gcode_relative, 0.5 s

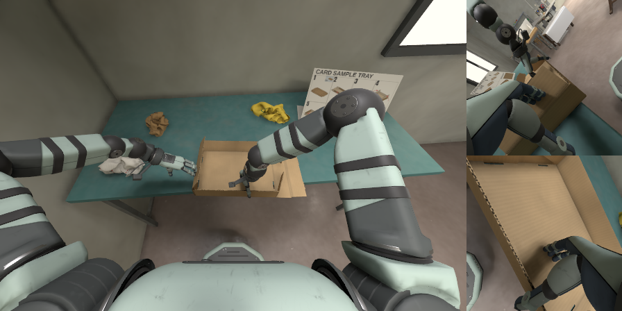R 403 -52 831, -36 -9 -93, 90 22 -37, 81, tips 13 -12 102, 17 86 105, 3 86 104, -11 83 102. L 432 206 893, 1 -16 -99, 2 99 -16, 81, tips 13 16 101, 17 -84 106, 3 -86 105, -11 -87 102. Base. Head 0 55. Camera 123 3 1467, 57 0 -82, 0 -100 0

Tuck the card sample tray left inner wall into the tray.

T1 G91 G1 X0.0 Y0.0 Z0.0 A0.0 B0.0 C0.0 S69.9
T2 G91 G1 X-0.6 Y-30.9 Z-0.3 A-4.6 B0.4 C0.1 S62.0
T2 M100 (thumb) 0.0 -13.1 2.7
T2 M100 (index) -0.5 9.6 -0.5
T2 M100 (middle) 0.0 12.7 -0.3
T2 M100 (ring) -0.5 12.2 -0.1
